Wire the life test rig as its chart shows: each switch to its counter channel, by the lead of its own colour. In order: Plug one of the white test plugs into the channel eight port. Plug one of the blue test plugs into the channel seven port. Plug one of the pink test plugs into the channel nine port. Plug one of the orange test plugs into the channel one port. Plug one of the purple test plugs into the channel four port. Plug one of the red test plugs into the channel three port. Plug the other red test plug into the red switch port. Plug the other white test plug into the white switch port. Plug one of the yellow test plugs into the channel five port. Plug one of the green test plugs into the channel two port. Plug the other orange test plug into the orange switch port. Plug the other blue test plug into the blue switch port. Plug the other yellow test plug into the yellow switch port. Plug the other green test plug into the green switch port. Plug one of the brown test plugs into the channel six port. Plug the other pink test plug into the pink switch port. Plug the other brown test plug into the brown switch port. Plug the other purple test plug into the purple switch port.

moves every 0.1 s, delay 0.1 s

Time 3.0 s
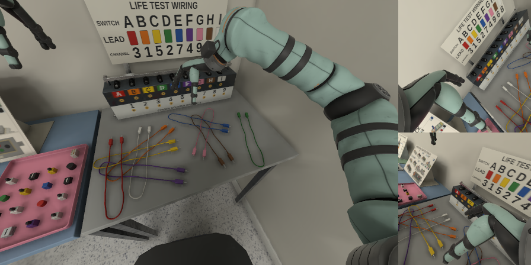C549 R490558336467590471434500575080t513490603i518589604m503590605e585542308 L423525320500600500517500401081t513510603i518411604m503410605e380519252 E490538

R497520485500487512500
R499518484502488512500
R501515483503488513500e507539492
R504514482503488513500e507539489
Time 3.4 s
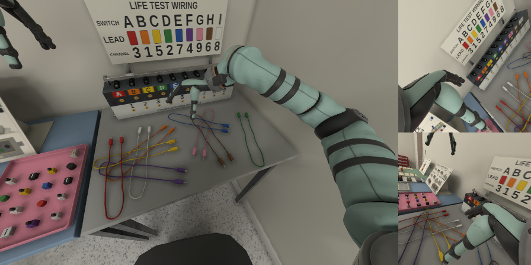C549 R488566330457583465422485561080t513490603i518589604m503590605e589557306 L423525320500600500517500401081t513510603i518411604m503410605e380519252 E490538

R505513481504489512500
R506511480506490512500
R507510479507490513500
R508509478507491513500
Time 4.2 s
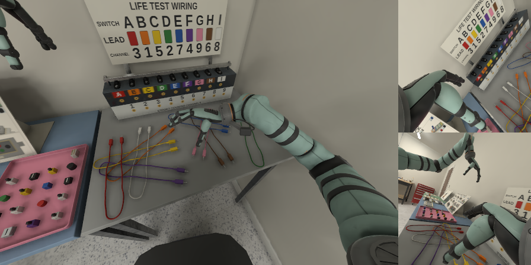C549 R493576312438571467422445530080t513490603i518589604m503590605e596587292 L423526320500600500517500401081t513510603i518411604m503410605e380519252 E490538

R505505473510493512500
R504504472510494512500
R503503471510494513500
R501502469510494513500
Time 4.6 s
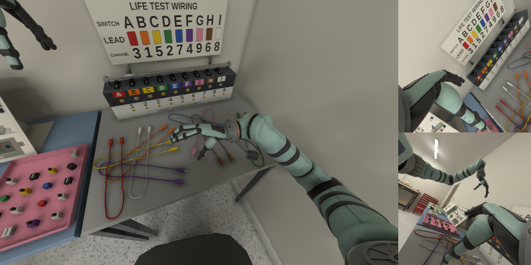C549 R495578301428564472431428512080t513490603i518589604m503590605e597599281 L423526320500600500517500401081t513510603i518411604m503410605e380519252 E490538

R498502467510495513500
R496501465509496514500
R492499464508496515500
R488496463507497516500
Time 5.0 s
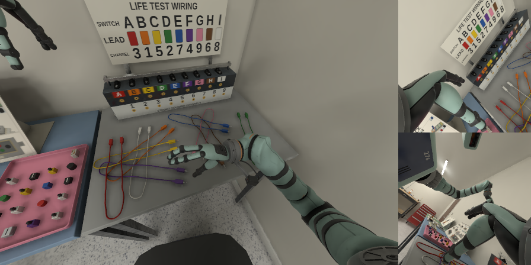C549 R493579287418551476448415496080t513490603i518589604m503590605e593612267 L423526321500600500517500401081t513510603i518411604m503410605e380519252 E490538

R482493462504498516500
R476489462501498516500e463524466
R476488467500499514500
R480488475498499510500
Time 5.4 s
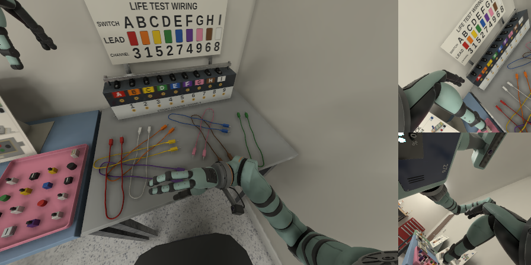C549 R484575271408531476470405491080t513490603i518589604m503590605e580623252 L423526321500600500517500401081t513510603i518411604m503410605e380519252 E490538

R487491485498499505500
hold
hold
hold
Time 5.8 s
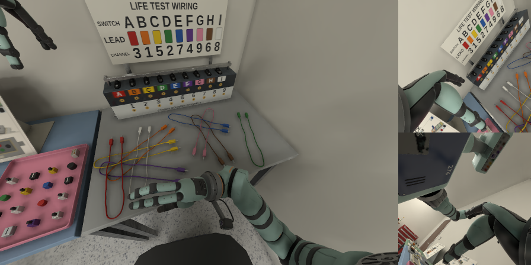C549 R479572266406524475477403492080t513490603i518589604m503590605e572626246 L423526321500600500517500401081t513510603i518411604m503410605e381519253 E490538

hold
hold
R500498498
R501498498
hold
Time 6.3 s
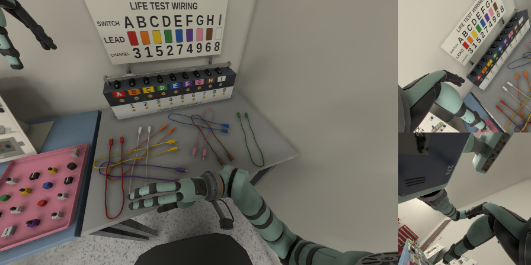C549 R479572265406525475477403492080t513490603i518589604m503590605e572626246 L423526321500600500517500401081t513510603i518411604m503410605e381519252 E490538

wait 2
Lm500501500
Li498500500m500516499
Li497500500m500537488
Li496500500m501547468
Li497500500m502536463
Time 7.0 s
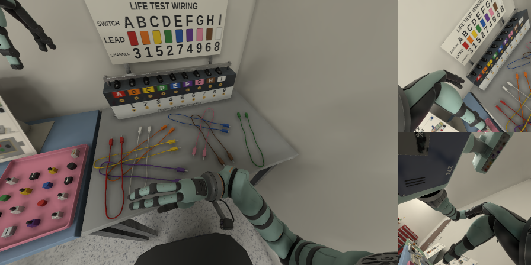C549 R479572265406525475477403492080t513490603i518589604m503590605e572626246 L423526321500600500517500401078t513510603i516411604m503429603e381519252 E490538

Lm501516473
Li499500500
Lm500501494
Lm500500496
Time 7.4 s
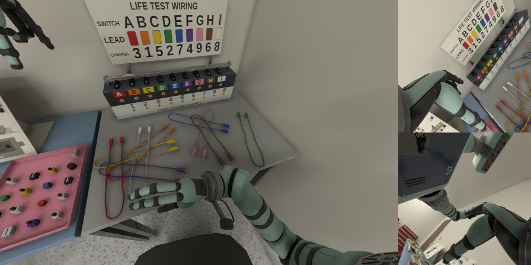C549 R479572265406525475477403492080t513490603i518589604m503590605e572626246 L423526321500600500517500401061t513511603i513411604m505463567e381519252 E490538

R501496498500500501500e505496506 L501500499
R501492498e514488514 Le499498499
R501488498501500500500e517480516 Le499495497
R501486499e513478512 Le499492496
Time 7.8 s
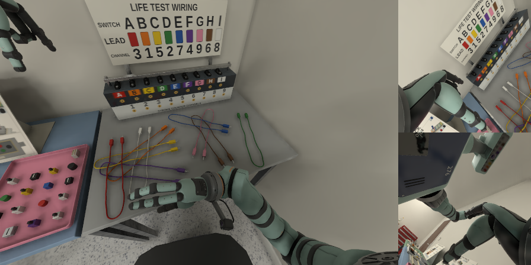C549 R479572266406524475477403492080t513490603i518589604m503590605e575625250 L422527321500600500517500401061t513511603i513411604m505463563e380520253 E490538

R501487499500500500500e509480506 L501498498e499493497
R501491499e505486503 L501498498e499495498
R500495500e503493502
Re501499502
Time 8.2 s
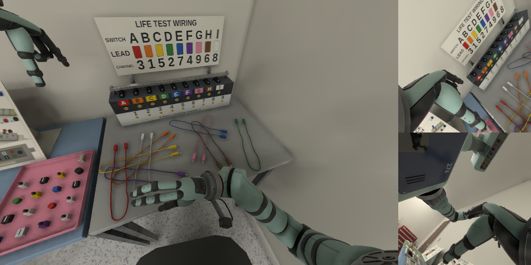C547 R478573269406524475477403491080t513490603i518589604m503590605e579623257 L422533325500600500517500401061t513511603i513411604m505463563e379523254 E490538

hold
R501499499500500500500
hold
R501499499
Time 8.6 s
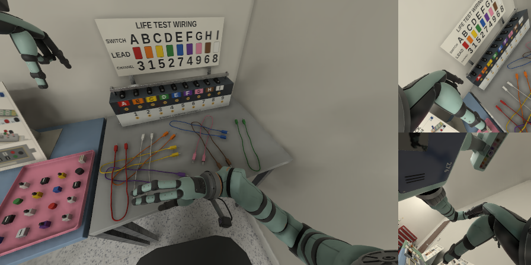C547 R478574270406524475477403492080t513490603i518589604m503590605e579623257 L422534325500600500517500401061t513511603i513411604m505463563e379523254 E490538

R504505501501502498500
R509514504502504495500
R517526507503506491500
R523536509505507488500
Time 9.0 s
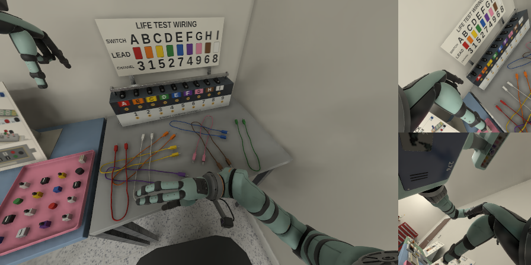C547 R480577271407528478473404491080t513490603i518589604m503590605e582623256 L422534325500600500517500401061t513511603i513411604m505463563e379523254 E490538

R527541509506508486500
R528541509506508485500
R529540508505507484500
R530540508505507484500
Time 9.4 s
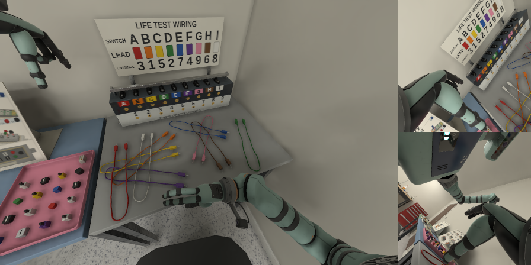C547 R491595276412547491454412488080t513490603i518589604m503590605e597618247 L422534325500600500517500401061t513511603i513411604m505463563e379523254 E490538

R531539508505506484500
R531538507505506483500
R532538508504507483500
R533537508504507484500
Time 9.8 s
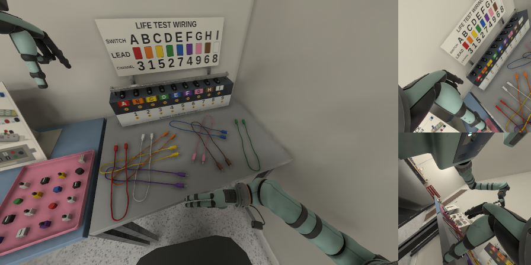C547 R505614280426567504433427488080t513490603i518589604m503590605e609610239 L422534325500600500517500401061t513511603i513411604m505463563e379523254 E490538

R534536509504506484500
R535536510503507484500
R536535510503508484500
R536534510503508484500e507491488
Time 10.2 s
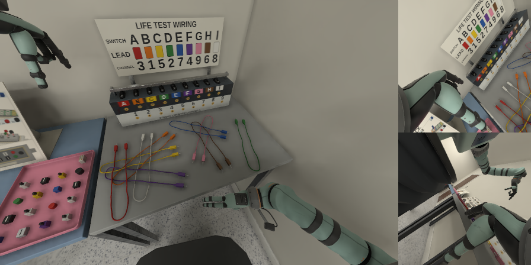C547 R520631284445582514417445493080t513490603i518589604m503590605e616603233 L422534325500600500517500401061t513511603i513411604m505463563e379523254 E490538

R536534511502508485500
R536533511502509486500
R536533511502510486500
R537533510502510486500
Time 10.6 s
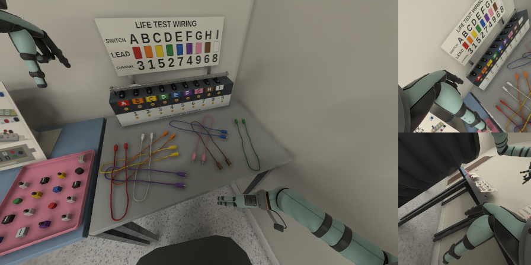C547 R537647290466591522406465502080t513490603i518589604m503590605e619599227 L422533325500600500517500401061t513511603i513411604m505463563e379523254 E490538

R537533509502510487500
R537534507501511488500e494504488
R537535505500512488500e491507487
R536536503500512488500e490509488
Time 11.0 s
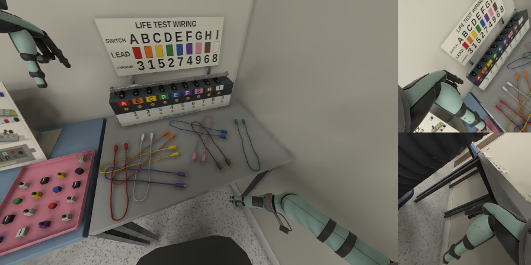C547 R554662294488595528403483516080t513490603i518589604m503590605e618599223 L422534325500600500517500401061t513511603i513411604m505463563e379523254 E490538

R534537500500512488500e488511488
R534538496499512489500e486513487
R531539492499512489500
R528541488498512489500
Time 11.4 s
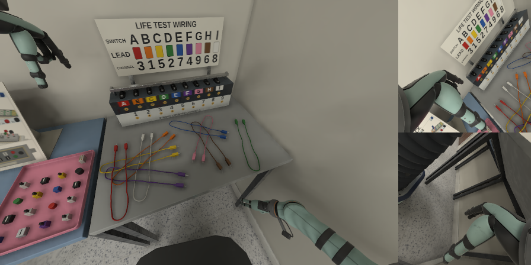C547 R571679294509596527406500534080t513490603i518589604m503590605e614603218 L422534325500600500517500401061t513511603i513411604m505463563e379523254 E490538

R523541483497511491500
R518542478496510492500
R512543474495509492500
R507542471494508493500e468519490
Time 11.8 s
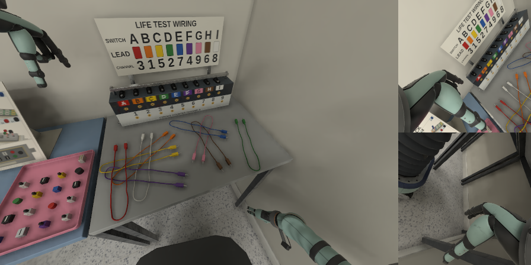C547 R582698287526595519413514548080t513490603i518589604m503590605e606609213 L422533325500600500517500401061t513511603i513411604m505463563e379523254 E490538

R500540468494507494500e467517491
R494539465493505494500
R490537463492503495500
R487534462492502496500
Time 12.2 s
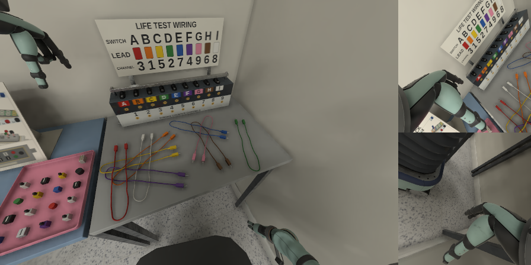C547 R584717273537593507420527554080t513490603i518589604m503590605e594616210 L422534325500600500517500401061t513511603i513411604m505463563e379523255 E490538

R485531461492500497500
R483529459491499497500
R484526458490497497500
R486523457489495498500
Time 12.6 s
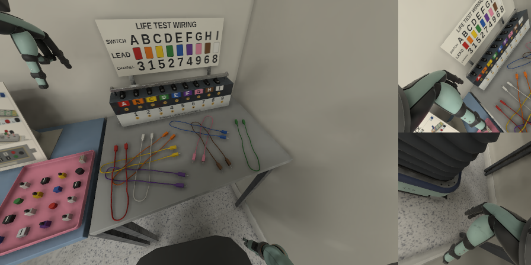C547 R578732255541591496422538551080t513490603i518589604m503590605e584620210 L422534325500600500517500401061t513511603i513411604m505463563e379523255 E490538

R492518462491494498500
R497511472493495498500
R500505484496497499500
hold
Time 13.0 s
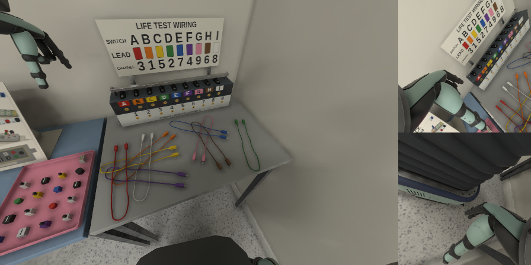C547 R574740239545588487420546539080t513490603i518589604m503590605e579623212 L422534325500600500517500401061t513511603i513411604m505463563e379523255 E490538

hold
R500499500
hold
B503496492
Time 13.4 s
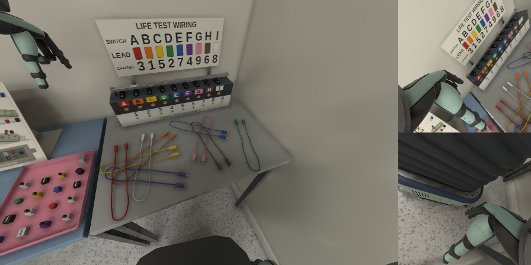C547 R574740238546588487420547537080t513490603i518589604m503590605e579623212 L422534325500600500517500401061t513511603i513411604m505463563e379523255 E490538

B508487478
B514478463
B519470450
B522463440
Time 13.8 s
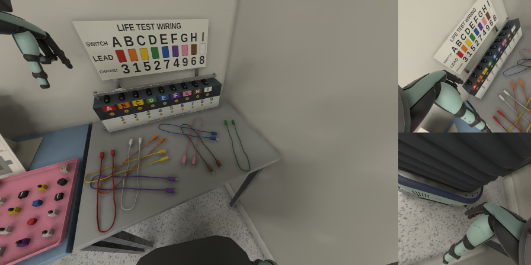C547 R575740239546588487420547538080t513490603i518589604m503590605e579623214 L422534326501600500517500401061t513511603i513411604m505463563e378524253 E490538

B524459433
B524458431
R500499499500500500500 B523460434
B521465441
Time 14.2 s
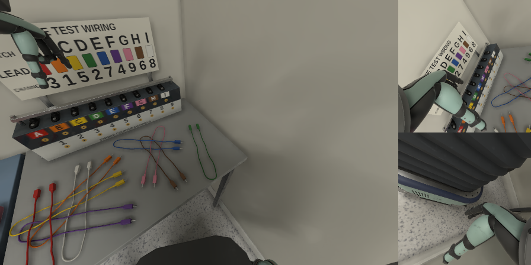C547 R574740237545588486420547537080t513490603i518589604m503590605e577623212 L422534325500600499517499401061t513511603i513411604m505463563e376523249 E490538

B517471452
B512480466
B507490483
hold
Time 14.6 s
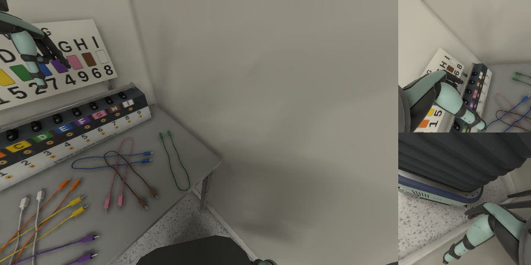C547 R573741237545588486420547537080t513490603i518589604m503590605e577623211 L422534324499600499517499401061t513511603i513411604m505463563e376523252 E490538

hold
hold
hold
L503499502
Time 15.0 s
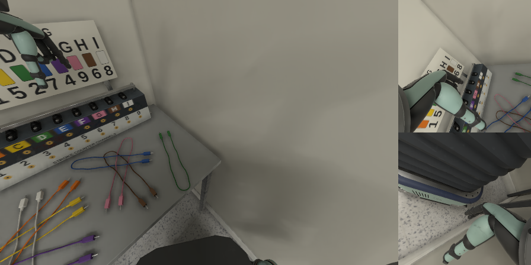C547 R574740238546588486420547537080t513490603i518589604m503590605e579623213 L422534325500600500517500401061t513511603i513411604m505463563e380523255 E490538

hold
hold
hold
E503500
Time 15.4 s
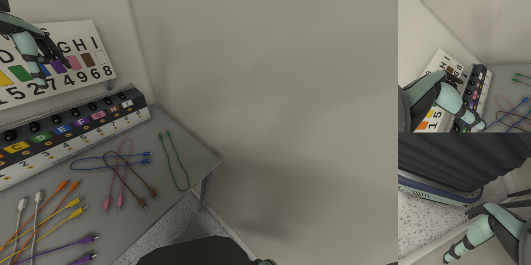C547 R574740238546588486420547537080t513490603i518589604m503590605e579623212 L422534325500600500517500401061t513511603i513411604m505463563e379523255 E490538

E520499
E549498
E584497
E612497
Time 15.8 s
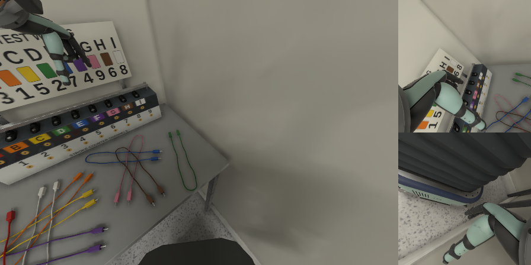C547 R574741229544588481425547546080t513490603i518589604m503590605e576623203 L434534334500600500505500400061t513511603i513411604m505463563e383523269 E497538

E628496
E629496
E614497
E585498
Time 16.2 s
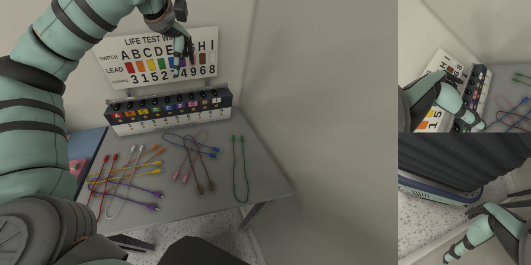C545 R564741191528588462459547578080t513490603i518589604m503590605e553623168 L496535352500600500454500411061t513511603i513411604m505463563e419524322 E528537

hold
hold
hold
hold
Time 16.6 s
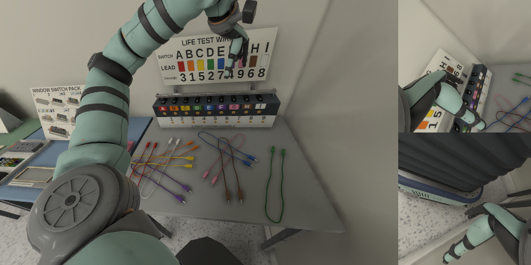C543 R554742177519588456477547585080t513490603i518589604m503590605e538624157 L524535350500600500435500424061t513511603i513411604m505463563e442525338 E541537

hold
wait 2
L494506500501503502500t500496501i500504501
L486514501503507503500t500491501i500509501
L478523503505511504500t500489501i500511501
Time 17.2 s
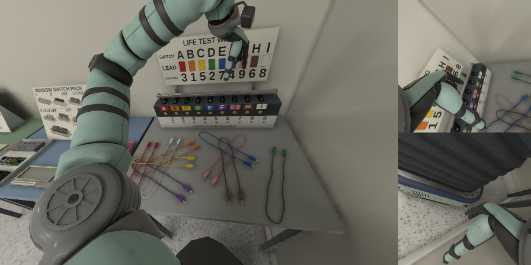C543 R554742177518588456478547585080t513490603i518589604m503590605e537624157 L522537350498600501432499426057t513508604i513414605m505463563e441525338 E541537

L473530504506514506500t500487500i500513500
L470533505507515507500t500488500i500513500
L470533505508515506500t500488500i500513500
L471534504508515505500t500487500i500512500
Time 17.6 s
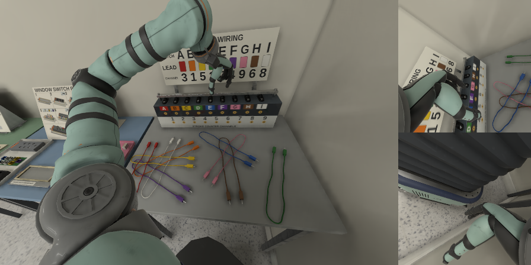C543 R554742177519588456478547585080t513490603i518589604m503590605e538624157 L510551353491599512418500442034t513493604i513430605m505463563e428532335 E541537

L471534504508516505500t500489500i500511500
L470533504508516505500t500491500i500505500
L470533503509515504500t500498500i500504500
L471534503509515503500t500497500
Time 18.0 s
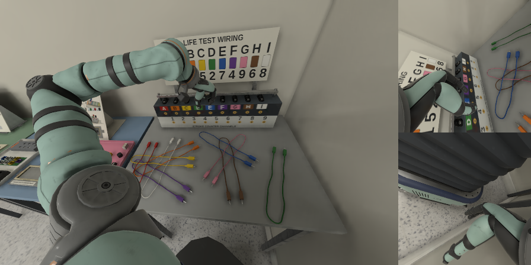C543 R554742177519588456478547585080t513490603i518589604m503590605e538624157 L497567356489595528407500463016t513481605i513441605m505463563e410530324 E541537

L471534504509516503500t500497499i500504499
L470534504509516502500t501483495i502516495m500500498
L470533504509515501500t500496499i500503499m501500500
L470533504509515501500t501487496i501512496m500500498
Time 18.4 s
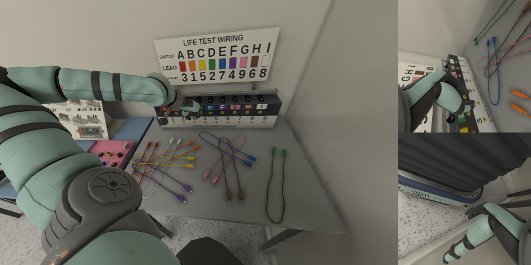C543 R554742177519588456478547585080t513490603i518589604m503590605e538624157 L484583359494590543401500486003t513472602i514451603m505463562e402519310 E541537

L471533504509515500500t499507502i498492502m500500501
L476528503508513500500i499492502e497501496
L481521503506510500500e493509498
L482517503505508500500t500504501e486520497
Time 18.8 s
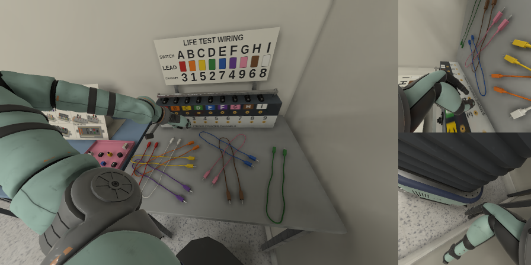C543 R554742177519588456478547585080t513490603i518589604m503590605e538624157 L473596361504584554400500506008t513475604i513446604m505463562e400516305 E541537

L482517503506508500500e481529494
L482519502506509500500e481533492
L482520502506509500500
L484520501505509499500
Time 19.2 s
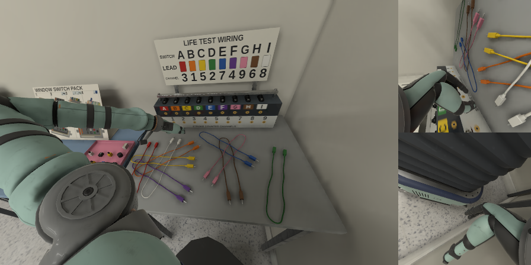C543 R554742177519588456478547585080t513490603i518589604m503590605e538624157 L466605363511579560402500518012t513478604i513443605m505463562e393528303 E541537

L488520500504508499500
L492518500503505500500
L496512500501502500500
L499506499500501500500
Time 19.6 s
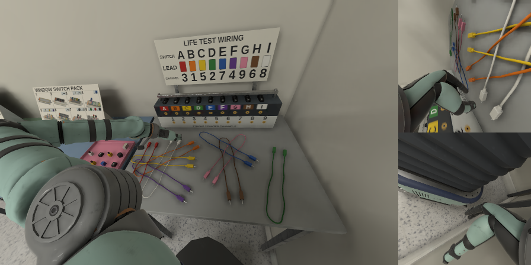C543 R554742177519588456478547585080t513490603i518589604m503590605e538624157 L461613364518576563404500528012t513478604i513443605m505463562e389541299 E541537

L500502499
L500500499
hold
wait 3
L501497498
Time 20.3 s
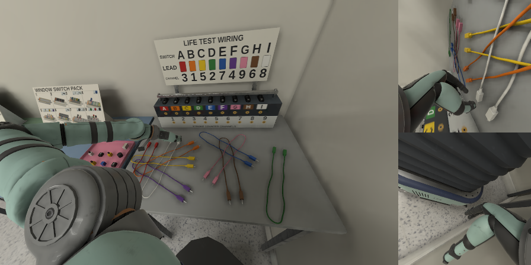C543 R554742177519588456478547585080t513490603i518589604m503590605e538624157 L461615364519576563404500528012t513478604i513443605m505463562e388543299 E541537

L501496498
hold
hold
L501497499
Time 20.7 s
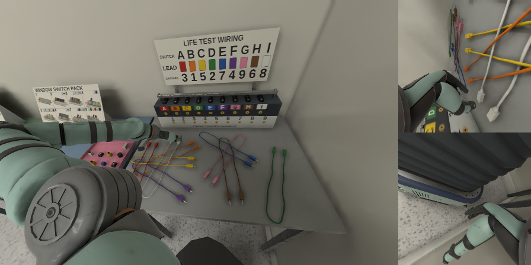C543 R554742177519588456478547585080t513490603i518589604m503590605e538624157 L461614364519576563404500528012t513478604i513443605m505463562e388543299 E541537

L501487499
L500476499
L500470499
L501468499e499484492
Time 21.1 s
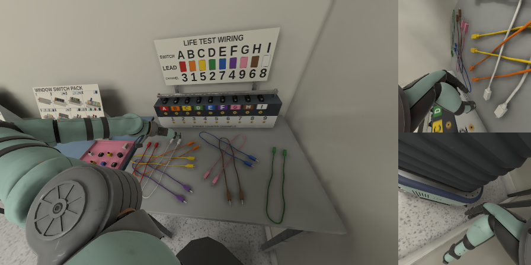C543 R554742177519588456478547585080t513490603i518589604m503590605e538624157 L461608364519576563404500528012t513478604i513443605m505463562e388540297 E541537

L501468499
L501470499
L501477499
L500486500
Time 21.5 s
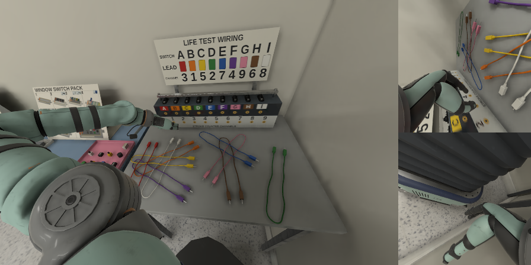C543 R554742177519588456478547585080t513490603i518589604m503590605e538624157 L461595363518576563404500528012t513478604i513443605m505463562e387534294 E541537

L500493500
hold
hold
hold
L500498500501499500500
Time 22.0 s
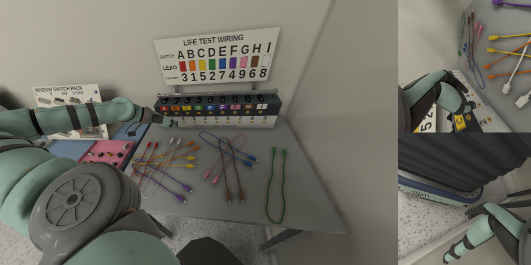C543 R554742177519588456478547585080t513490603i518589604m503590605e538624157 L461593364519576563404500528012t513478604i513443605m505463562e387534293 E541537

L498497503501497501500
L496496508501493501500
L494494512503490500500e501496500
L493490516504488499500e500497499
